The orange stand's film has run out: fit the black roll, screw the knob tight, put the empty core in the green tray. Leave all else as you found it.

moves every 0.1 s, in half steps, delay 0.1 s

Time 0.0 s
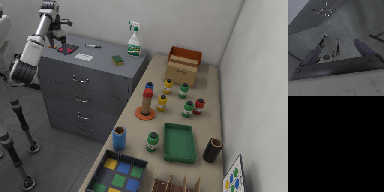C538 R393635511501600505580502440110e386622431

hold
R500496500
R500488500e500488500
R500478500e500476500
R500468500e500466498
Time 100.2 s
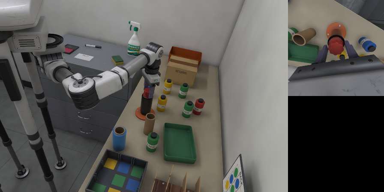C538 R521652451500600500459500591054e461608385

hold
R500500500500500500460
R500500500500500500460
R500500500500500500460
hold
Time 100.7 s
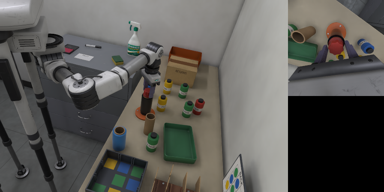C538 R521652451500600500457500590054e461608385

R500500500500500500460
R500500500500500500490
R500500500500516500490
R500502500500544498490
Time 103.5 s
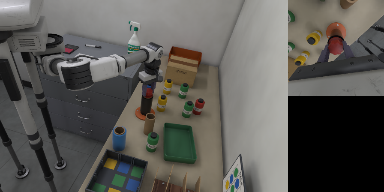C538 R521652451500600501414501449041e456591387

R500502500498604500500
R500502498498588500500e495478507
R500500498498560500500
R500500498498528500500
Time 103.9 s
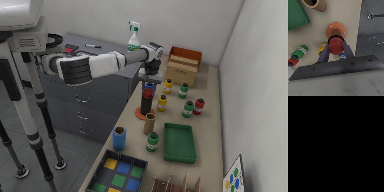C538 R521652451500600501402500522041e456587388

hold
hold
R500500500498500500513
hold
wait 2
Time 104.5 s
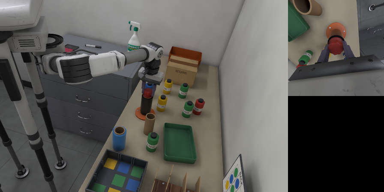C538 R521652451500600501406500534041e455586389

hold
R500500500
R500500500500498500500
R500500500500486500500
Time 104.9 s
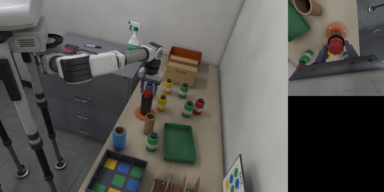C538 R521652451500600500406500534054e456586389

R500500500500468500500
R500500500500436500500
R500500500500406500500
R500502500500392502500
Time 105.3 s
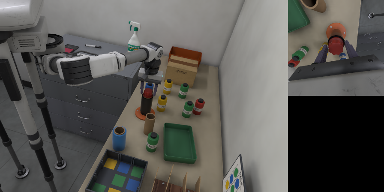C538 R521652451500600500400500509054e456588388

R500502500498390502500
R500500500500388500500
R500500500500388500500
R500500500500388500500
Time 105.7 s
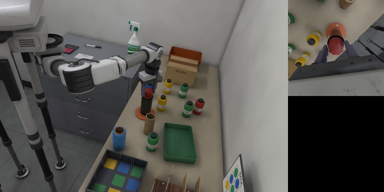C538 R521652451500600500424500434054e457594387

R500500502498388500500e509532496
R500500500500388500500
R500502500500390502500
R500500500498390502500
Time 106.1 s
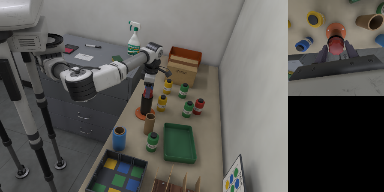C538 R521652451500600500497500400054e459600385

R500500500498388500500
R500500500500388500500
R500500500500390500500
R500500500500390502500
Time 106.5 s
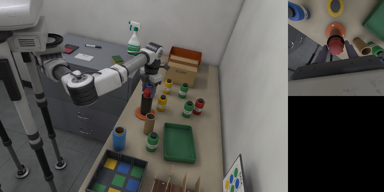C538 R521652451500600500571500429054e460605385

R500500500500388502500
R500500500500388500500e498494500
R500500500500394500500
R500500500498420500500
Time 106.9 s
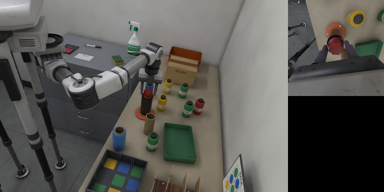C538 R521652451500600500600500503054e460607385

R500500500500452500500
R500500500500478500500
R500500500
hold
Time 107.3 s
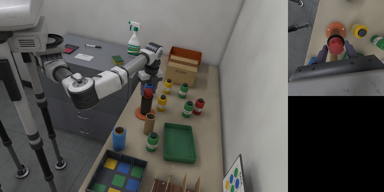C538 R521652451500600500590499543054e460607385

R500500500500500500460
R500500500500500500460
R500500500500500500460
hold
hold
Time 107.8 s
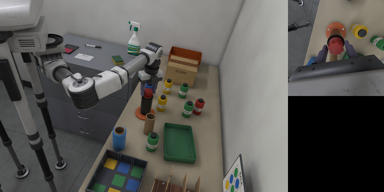C538 R521652451500600500590500543053e460607385

R500500500500500500460
R500500500500502500490
R500500500500514500490
R500500500500532500490
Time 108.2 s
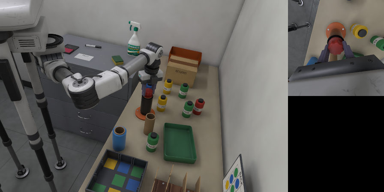C538 R521652451500600500590500543041e460607385

R500500500500566500500
R500500500500596500500
R500500500500610500500
R500500500500612498500
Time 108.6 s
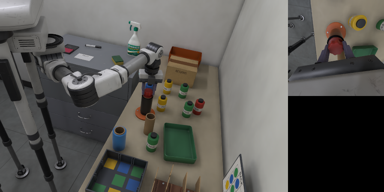C538 R521652451500600500600500499041e460605385

R500500500500612498500
R500500500500614498500
R500500500500614498500
R500500500500614498500
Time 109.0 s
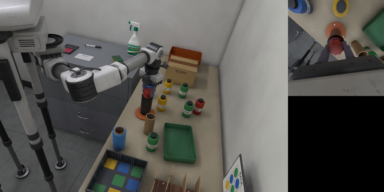C538 R521652451499600500567501426041e459600386

R500500500499612496500
R500500500499612496500
R500500500499614496500
R500500498497614496500e493474504
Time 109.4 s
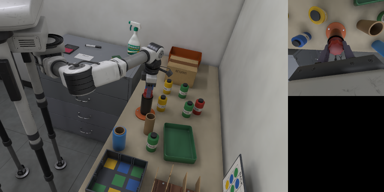C538 R521652451499600501491501400041e458594387

R500500500497612496500e498496498
R500500500497610496500
R500500500497596496500
R500500500497578496500e498496500
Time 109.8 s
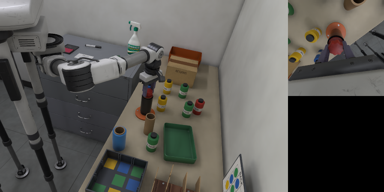C538 R521652451499600501421500439041e457591387

R500500498498562498500e503518495
R500500500496550499500
R500500500498540498500
R500500500498534498500
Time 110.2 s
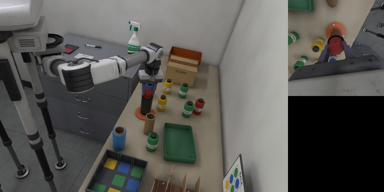C538 R521652451500600501402500480041e457592387

R500500500498526498500
hold
hold
R500500500500512498527
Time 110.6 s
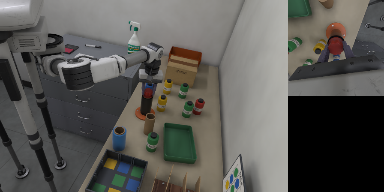C538 R521652451500600500400500491041e457591387

hold
hold
hold
hold
hold
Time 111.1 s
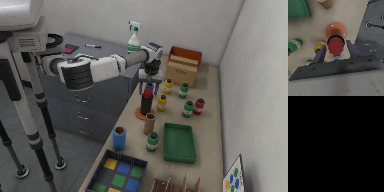C538 R521652451500600500400500495068e457591387

hold
hold
R500486500
R500470500
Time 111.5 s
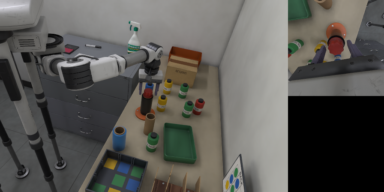C538 R521652451500600500400500496068e456590387

R500446500e497482507
R500430498496496501500e501492504
R499440484488480500500e505502503
R499464467479462498500e500498500
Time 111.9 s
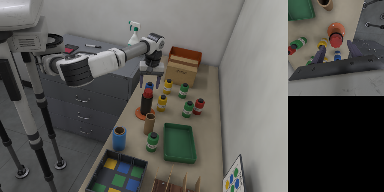C538 R521640450501600498400500493068e456588388

R499488447468442492500
R501500434460424486500
R501508428457414478500
R505512427459412472500
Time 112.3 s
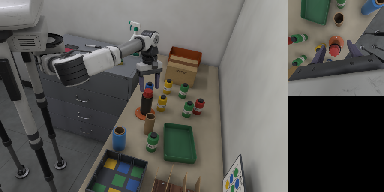C538 R521638439515596477414501449068e453586387

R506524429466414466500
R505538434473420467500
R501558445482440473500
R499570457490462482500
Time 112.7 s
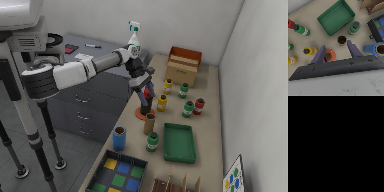C538 R522644424552582476458500409068e433592374

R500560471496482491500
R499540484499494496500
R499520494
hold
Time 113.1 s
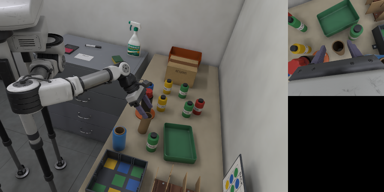C538 R522655419560578481470500405068e421602368

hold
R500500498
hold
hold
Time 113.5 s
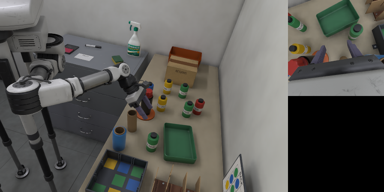C538 R522655419560578481469500405068e421603368

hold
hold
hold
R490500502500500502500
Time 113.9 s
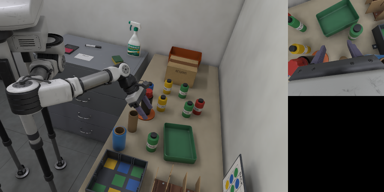C538 R522655419560578481469500405068e421603368

R478502504501500506500
R458502507504502511500
R441502510505502515500
R433502512506502517500
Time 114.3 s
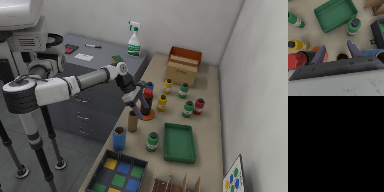C538 R516655420555581482469500405068e419602368

R435502511505502515500
R451502508504502511500
R468502505502502510500
R486502503
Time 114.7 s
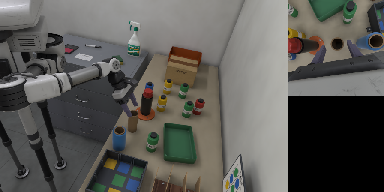C538 R504656422547587484468500405068e412600368

hold
hold
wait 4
R502508500500500500496
R505518497
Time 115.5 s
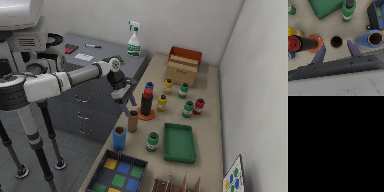C538 R503656422545588484467499406068e412599368

R511532494
R514540491
R517540492
R515534493502500498500
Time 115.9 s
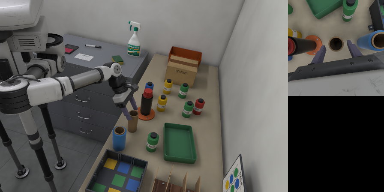C538 R505662421545588484467499405068e414602367

R511526496
R507518496
R504510499500500500496
R502504500
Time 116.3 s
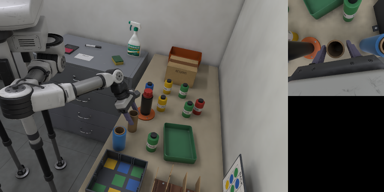C538 R507668420546587484467500405064e415606367

R500500500500500500496
hold
R500500500500500500496
hold
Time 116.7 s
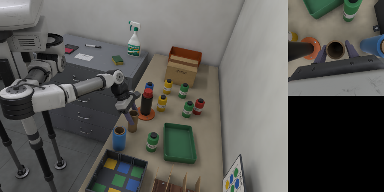C538 R508668420546587484467500405057e416607367

R500500500500500500496
hold
R500500500500500500496
hold
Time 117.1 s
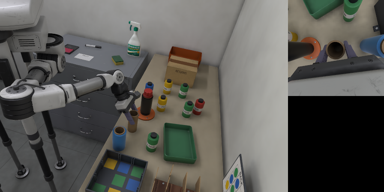C538 R508668420546587484467500405049e416607367

R500500500500500500496
hold
R500500500500500500496
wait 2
R500488500
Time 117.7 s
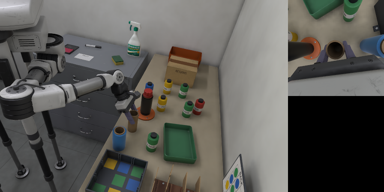C538 R508668420546587484467500406044e416607367

R502472500
R506446499
R515426495
R536420488
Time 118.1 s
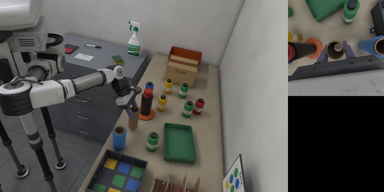C538 R508660419546587484467500405044e415604367

R559426482
R580448473
R594472468
R599490467
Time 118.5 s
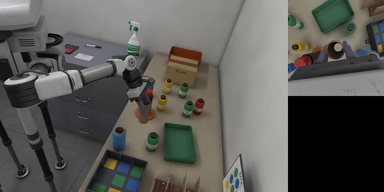C538 R522647415546588485467500405044e421597369

R601498467
R601502465
R601502465
R601502465
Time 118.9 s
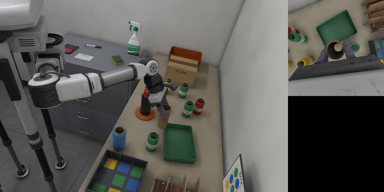C538 R543647408545588485467501405044e436599373

R597506468498500498500
R580520473
R557534480
R530538488
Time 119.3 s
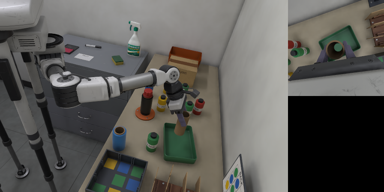C538 R562650402545588484467500405044e450602379

R511532496
R502518500
R500506500
hold
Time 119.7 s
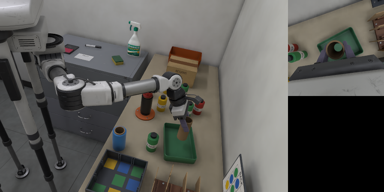C538 R565655401546588484467500405044e452605380

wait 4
R500510500
R500522500
R500538500
R500546498
